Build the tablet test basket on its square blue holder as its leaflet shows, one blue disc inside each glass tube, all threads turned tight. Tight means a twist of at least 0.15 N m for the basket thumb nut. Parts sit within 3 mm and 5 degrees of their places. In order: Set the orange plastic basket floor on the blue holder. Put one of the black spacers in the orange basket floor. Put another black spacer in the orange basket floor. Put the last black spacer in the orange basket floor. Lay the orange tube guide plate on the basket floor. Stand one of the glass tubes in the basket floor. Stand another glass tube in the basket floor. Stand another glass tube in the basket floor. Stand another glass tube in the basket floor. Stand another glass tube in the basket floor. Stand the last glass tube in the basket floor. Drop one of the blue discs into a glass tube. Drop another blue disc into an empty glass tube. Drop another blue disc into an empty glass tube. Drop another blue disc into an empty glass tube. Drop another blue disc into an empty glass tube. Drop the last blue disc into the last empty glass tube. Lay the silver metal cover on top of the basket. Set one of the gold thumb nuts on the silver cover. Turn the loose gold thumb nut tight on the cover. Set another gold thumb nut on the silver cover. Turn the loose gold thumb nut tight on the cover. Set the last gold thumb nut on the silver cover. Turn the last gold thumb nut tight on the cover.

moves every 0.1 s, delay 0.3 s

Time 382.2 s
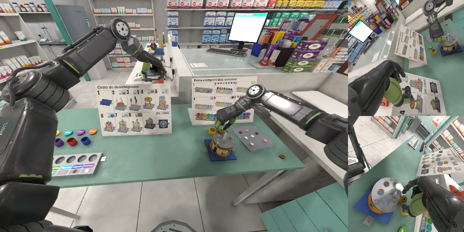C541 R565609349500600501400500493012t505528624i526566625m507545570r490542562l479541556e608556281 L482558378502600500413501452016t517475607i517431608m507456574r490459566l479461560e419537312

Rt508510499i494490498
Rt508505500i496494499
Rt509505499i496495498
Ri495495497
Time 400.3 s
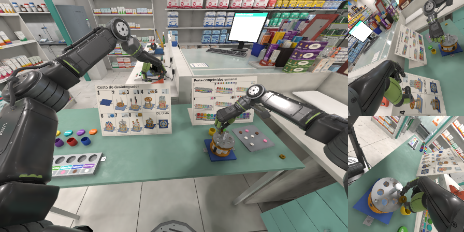C541 R565610349500600501400500493001t503536624i527558625m507545570r490542562l479541556e608556282 L482558378502600500413501452016t517475607i517431608m507456574r490459566l479461560e419537312

Rt511507498i495493498
Rt510508497i496492497
Rt509509497i497492497
Rt504499500i497501500
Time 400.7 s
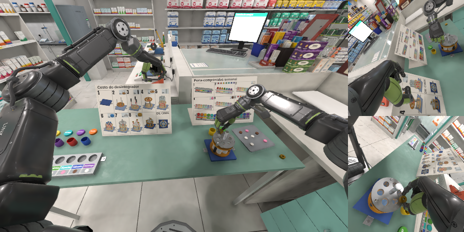C541 R565610349500600501400500493006t507533624i521562625m507545570r490542562l479541556e608556282 L482558378502600500413501452016t517475607i517431608m507456574r490459566l479461560e419537312

Rt502497500i499504500
Rt501495500i500505500
Rt498497500i503504500
Rt492499500i508501500
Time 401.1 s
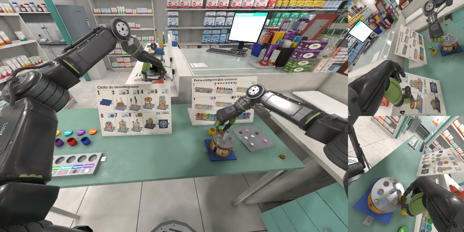C542 R565610349500600501400500493009t514530624i515563625m507545570r490542562l479541556e608556281 L482558378502600500413501452016t517475607i517431608m507456574r490459566l479461560e419537311

Rt487504500i512496500
Rt487507500i513493500
Rt493508500i507493500
Rt500509499i500492499
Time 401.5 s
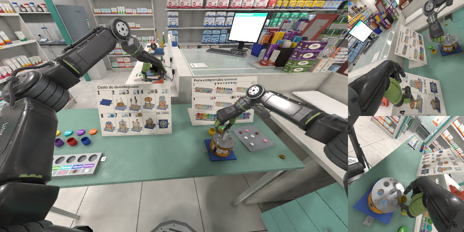C541 R565610349500600501400500493016t512526624i519568625m507545570r490542562l479541556e608556282 L482558378502600500413501452016t517475607i517431608m507456574r490459566l479461560e419537312

Rt507510499i495490498
Rt508510498i494490497
Rt508505500i495494498
Rt508505500
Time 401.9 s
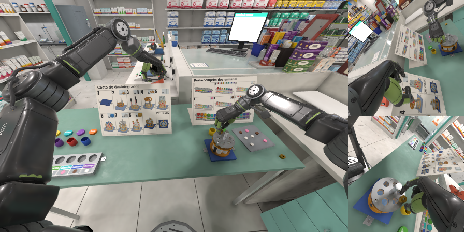C541 R565610349500600501400500493003t500534624i530560625m507545570r490542562l479541556e608556281 L482558378502600500413501452016t517475607i517431608m507456574r490459566l479461560e419537312

Rt509504499i496495498
Rt510505498i495495497
Rt511505498i494495497
Rt511506498i494494497
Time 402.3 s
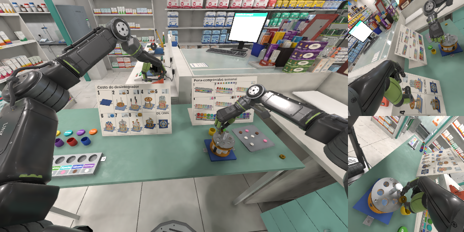C541 R565609349500600501400500493001t503536624i526558625m507545570r490542562l479541556e608556282 L482558378502600500413501452016t517475607i517431608m507456574r490459566l479461560e419537312

Rt511507498i495493498
Ri496492497
Rt508509497
Rt503498500i499503500
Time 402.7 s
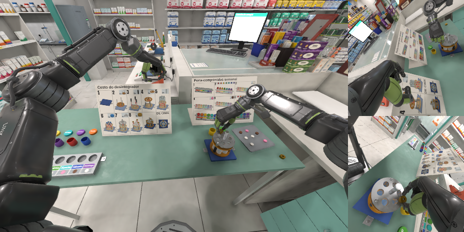C541 R565610349500600501400500493007t508532624i520562625m507545570r490542562l479541556e608556282 L482558378502600500413501452016t517475607i517431608m507456574r490459566l479461560e419537312

Rt501495499i500506500
Rt499495500i501505500
R500499498t494498500i505502500
Rt489502500i511498500
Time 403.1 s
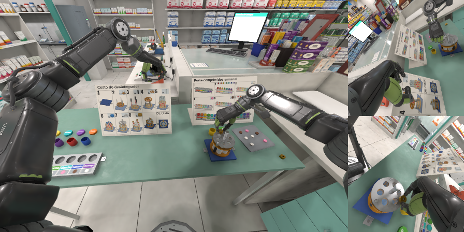C541 R565610349500600501400500493009t514530624i515564625m507545570r490542562l479541556e608556281 L482558378502600500413501452016t517475607i517431608m507456574r490459566l479461560e419537311

Rt486506500i513494500
Rt490508500i510493500
Rt497508500i503492500
Rt505510499i497491498
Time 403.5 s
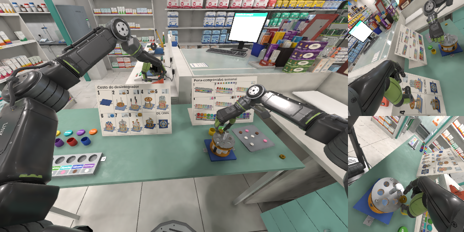C541 R565610349500600501400500493015t509527624i521568625m507545570r490542562l479541556e608556281 L482558378502600500413501452016t517475607i517431608m507456574r490459566l479461560e419537312

Rt508510499i494490498
Rt508506500i495493498
Rt508505499i496494498
Rt509505499i496495498
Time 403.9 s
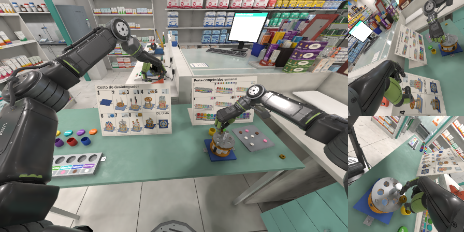C541 R565610349500600501400500493001t501536624i529558625m507545570r490542562l479541556e608556281 L482558378502600500413501452016t517475607i517431608m507456574r490459566l479461560e419537312

Rt509505498i495495497
Rt510505498i494495497
Rt511506498i494494497
Rt511507498i495493498
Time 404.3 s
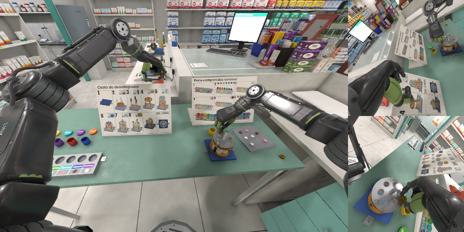C541 R565610349500600501400500493001t503535624i526558625m507545570r490542562l479541556e608556282 L482558378502600500413501452016t517475607i517431608m507456574r490459566l479461560e419537312

Rt511508498i496493498
Ri497492497
Rt505499500i497502500
Rt503496500i498505500
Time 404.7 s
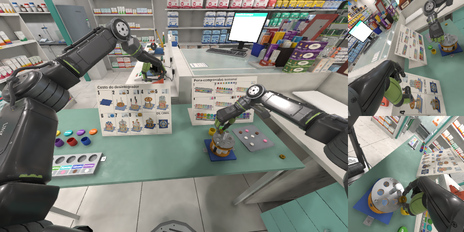C541 R565610349500600501400500493007t509532624i519562625m507545570r490542562l479541556e608556282 L482558378502600500413501452016t517475607i517431608m507456574r490459566l479461560e419537312

Rt502495500i500505500
Rt498497500i504503500
Rt491500500i509500500
Rt486505500i513496500
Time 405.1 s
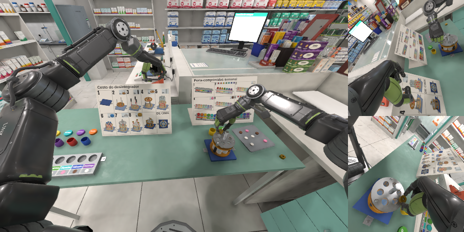C542 R565610349500600501400500493011t514529624i515565625m507545570r490542562l479541556e608556281 L482558378502600500413501452016t517475607i517431608m507456574r490459566l479461560e419537311

Rt487507500i512493500
Rt494508499i506493499
Rt502509499i498491498
Rt507510499i494490498
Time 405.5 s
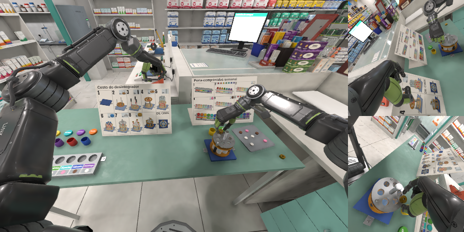C541 R565610349500600501400500493014t506527624i524567625m507545570r490542562l479541556e608556281 L482558378502600500413501452016t517475607i517431608m507456574r490459566l479461560e419537312

Rt509507500
hold
Rt508505499i496495498
Rt509505498
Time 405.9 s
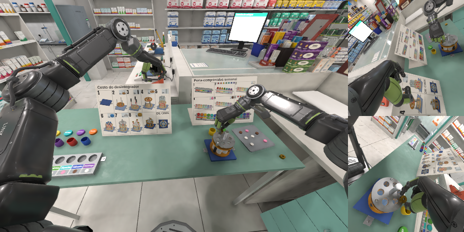C541 R565610349500600501400500493000t502536623i528557624m507545570r490542562l479541556e608556281 L482558378502600500413501452016t517475607i517431608m507456574r490459566l479461560e419537312

Rt510504498i494496497
Rt511505498i494495497
Rt511506498i494495497
Rt511507498i495494498
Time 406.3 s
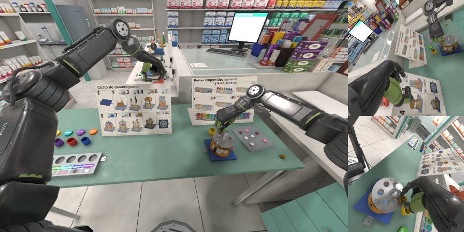C541 R565609349500600501400500493001t503536624i525558625m507545570r490542562l479541556e608556282 L482558378502600500413501452016t517475607i517431608m507456574r490459566l479461560e419537312

Rt511508498
Rt506497501i497503501
Rt502492501i498508501
Rt502489501i498511501
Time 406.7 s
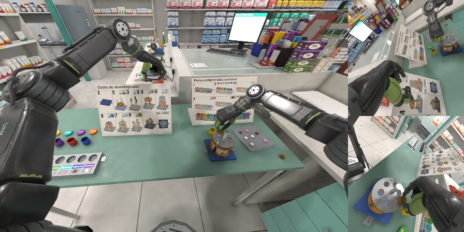C541 R565609349500600501400500493005t509533623i518561624m507545570r490542562l479541556e608556282 L482558378502600500413501452016t517475607i517431608m507456574r490459566l479461560e419537312

Rt500490501i501507500
Rt494492501i507502500
Rt489496502i512497500
Rt486500502i513494500
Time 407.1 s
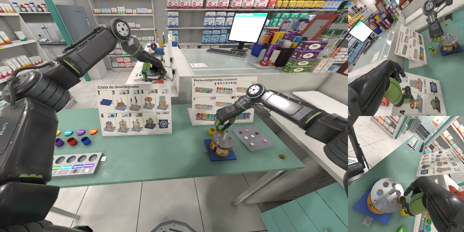C541 R565609349500600502400500493006t514534622i515565625m507545570r490542562l479541556e608556282 L482558378502600500413501452016t517475607i517431608m507456574r490459566l479461560e419537312

Rt488502502i508493500
Rt494503500i501492499
Rt503506499i496490498
R500503499499500500500t506507499i494490498
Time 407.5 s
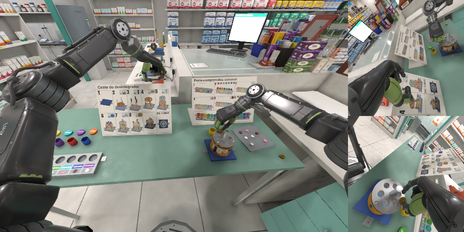C541 R565609349500600501400500493006t507534623i527565625m507545570r490542562l479541556e608556282 L482558378502600500413501452016t517475607i517431608m507456574r490459566l479461560e419537312

Rt506504500i496495499
Rt504501500
Rt504500500i498500500 L500499499
Rt505500499i497500499
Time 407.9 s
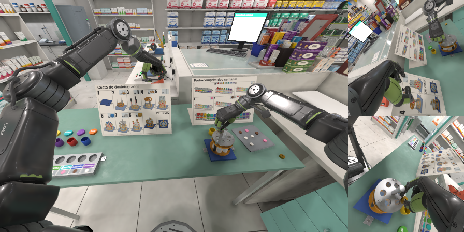C541 R565609349500600501400500494000t506540623i526554623m507545570r490542562l479541556e608555282 L482558379501600500413501452016t517475607i517431608m507456574r490459566l479461560e419537312

Rt506500499i496500499
Rt507501499i496500499
Rt508501499i496499499
Rt508502499i496498499
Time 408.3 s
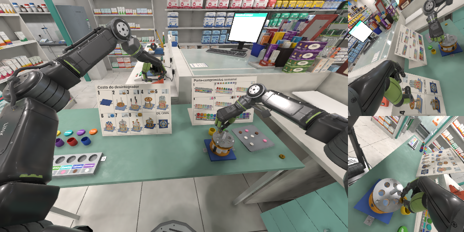C541 R565609349500600501400500493000t507540623i524554624m507545570r490542562l479541556e608556282 L482558379502600500413501452016t517475607i517431608m507456574r490459566l479461560e419537312

R500503500t508502499
Rt502492501i497508501
Rt502490501i499511501
Rt500490502i500511502
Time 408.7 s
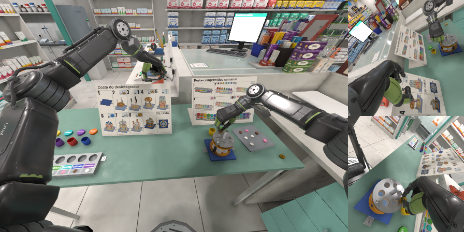C541 R565609349500600501400500493000t511537622i519557623m507545570r490542562l479541556e608556282 L482558379502600500413501452016t517475607i517431608m507456574r490459566l479461560e419537312

R501502499t495491502i504505501
R502502498t490494502i509499500
Rt486498502i512495500
Rt486500501i510494500
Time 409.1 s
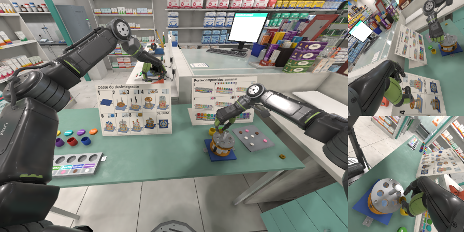C541 R565609349500600501400500493006t514534621i517567624m507545570r490542562l479541556e608556282 L482558378502600500413501452016t517475607i517431608m507456574r490459566l479461560e420537312

Rt494504500i503493499
Rt503509499i497491498
Rt508510499i494489498
Rt509506500i495493499
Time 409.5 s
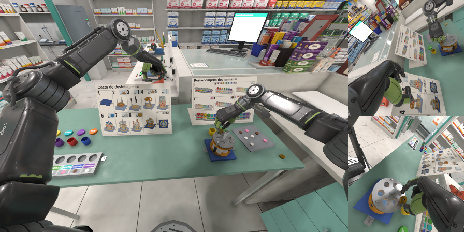C541 R565610349500600501400500493008t501531624i530564625m507545570r490542562l479541556e608556282 L482558378502600500413501452016t517475607i517431608m507456574r490459566l479461560e419537312

hold
hold
Rt508506499i497495498
hold
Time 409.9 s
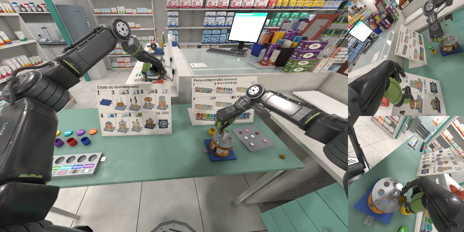C541 R565610349500600501400500493000t502536624i527557625m507545570r490542562l479541556e608556282 L482558378502600500413501452016t517475607i517431608m507456574r490459566l479461560e419537311

Rt509505499i497496498
Ri496495498
Rt509506499
Rt509506499i497495498
Rt503498500i500503500
Rt500494500i502506500
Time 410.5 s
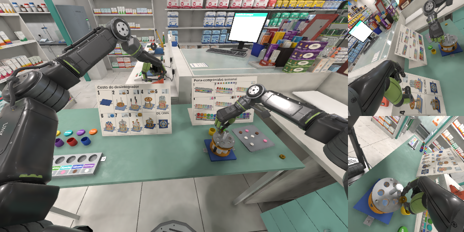C541 R565609349500600501400500493002t504535623i523559625m507545570r490542562l479541556e608556282 L482558378502600500413501452016t517475607i517431608m507456574r490459566l479461560e419537312

Rt497492501i503508501
Rt497494501i504505501
Rt496499500i504501500
Rt495503500i505497500
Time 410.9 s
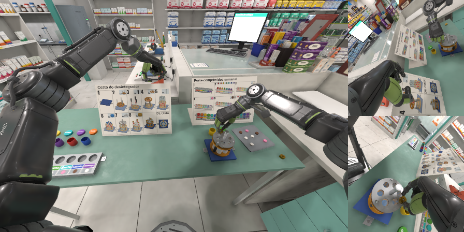C541 R565609349500600501400500493003t507535623i523561624m507545570r490542562l479541556e608556282 L482558378502600500413501452016t517475607i517431608m507456574r490459566l479461560e419537312

Rt495504500i505496500
Rt498505500i502495500
Rt503507500i498493499
Rt507509499i494491498
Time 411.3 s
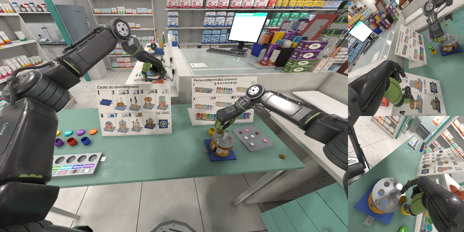C541 R565610349500600501400500493009t501531624i529563625m507545570r490542562l479541556e608556282 L482558378502600500413501452016t517475607i517431608m507456574r490459566l479461560e419537312

Rt508509499i494491497
Rt508506499i496495498
hold
hold
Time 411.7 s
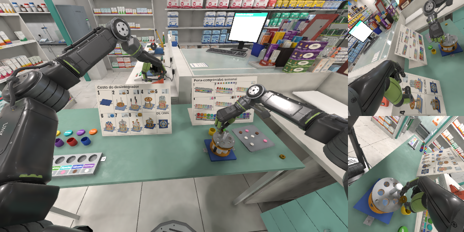C541 R565610349500600501400500493000t502536624i528557625m507545570r490542562l479541556e608556282 L482558378502600500413501452016t517475607i517431608m507456574r490459566l479461560e419537312

Rt508505499
Ri497495498
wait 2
Ri498495498
hold
Rt499498500i501504500
Rt497496500i503506500
Rt497496500i504505500
Rt497498500
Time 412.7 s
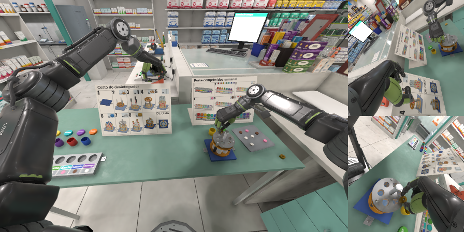C541 R565609349500600501400500493001t504535623i525558624m507545570r490542562l479541556e608556282 L482558378502600500413501452016t517475607i517431608m507456574r490459566l479461560e419537312

Rt498500500i503499500
Rt498502500
Rt499503500i501497500
Rt502505500i499495500
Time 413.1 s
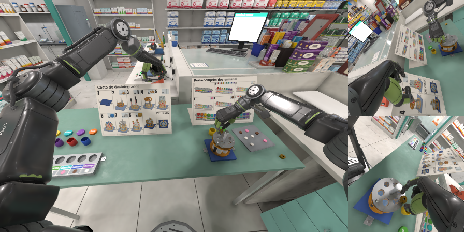C541 R565610349500600501400500493008t501531623i529563624m507545570r490542562l479541556e608556282 L482558378502600500413501452016t517475607i517431608m507456574r490459566l479461560e419537312

Rt506508500i496492499
Rt508509499i494490498
Rt509506500i495494499
hold
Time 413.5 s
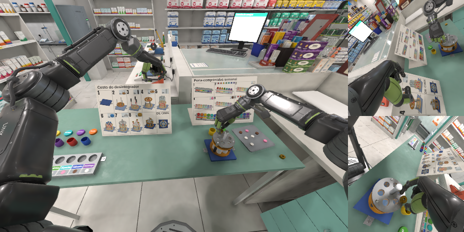C541 R565610349500600501400500493003t499534623i530560624m507545570r490542562l479541556e608556282 L482558378502600500413501452016t517475607i517431608m507456574r490459566l479461560e419537312

Ri497495498
Ri498495498
hold
Rt507505499
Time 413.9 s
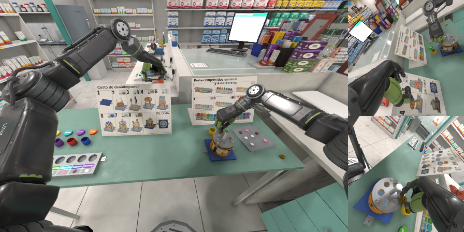C541 R565609349500600501400500493000t502536624i526557625m507545570r490542562l479541556e608556282 L482558378502600500413501452016t517475607i517431608m507456574r490459566l479461560e419537312

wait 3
Rt505507499i498494498
Rt501502500i501499499
Rt497498500i504504500
Rt497496500i504505500
Rt501494500i499507500
Rt507492500i492507500
Rt512493500i487507500
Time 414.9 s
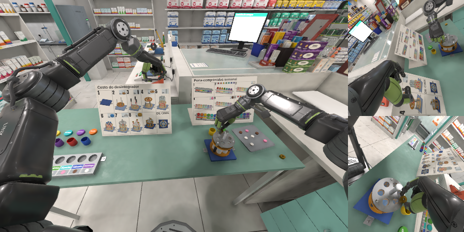C541 R565609349500600501400500493001t502536623i528558624m507545570r490542562l479541556e608556282 L482558378502600500413501452016t517475607i517431608m507456574r490459566l479461560e419537312

Rt512495500i488504500
Rt499501500i501500500m500500501
Rt503499501i498500501m500499504r500499503l500499502
Rt503499501i498500501r500498504l500498503
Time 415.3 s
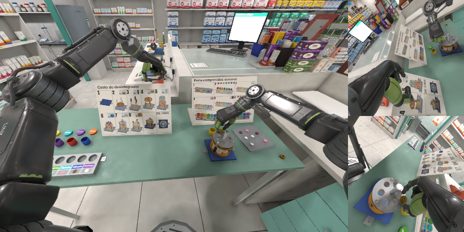C541 R565610349500600501400500493013t507528623i522567625m507545570r490542562l479541556e608556282 L482558378502600500413501452016t517475607i517431608m507456574r490459566l479461560e419537312

R500498499t505495500i495503500m499499503
R500495499t502496500
R500492498
R500493498
